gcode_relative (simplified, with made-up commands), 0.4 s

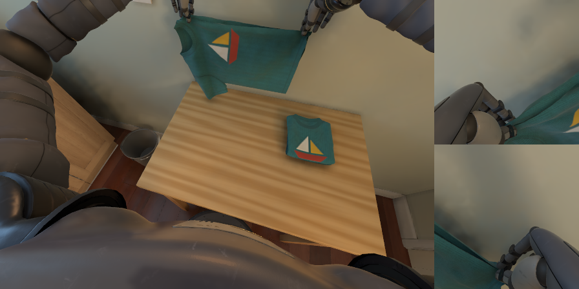R 700 -125 1121, 31 0 -95, 95 0 31, 0, tips 16 37 125, 21 50 126, 8 51 126, -12 47 122, -28 49 109. L 699 238 1121, 31 0 -95, -95 0 -31, 0, tips 15 -37 125, 21 -52 126, 2 -50 126, -13 -47 121, -27 -49 109. Camera 115 15 1372, 48 11 -87, 22 -98 0

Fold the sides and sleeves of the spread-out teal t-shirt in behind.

T1 G91 G1 X-0.4 Y-0.2 Z13.4
T2 G91 G1 X0.6 Y0.0 Z13.4
